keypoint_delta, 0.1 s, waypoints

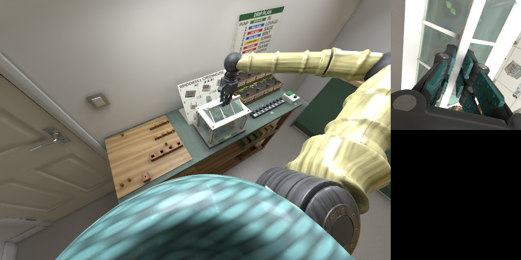R 174 545 617, 0 100 0, -48 0 88, 12. Base. Head -25 53. Camera 1666, 0 80 60, 100 0 0

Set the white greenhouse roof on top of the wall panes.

R500505500494499510505499489 B500500500 E501500
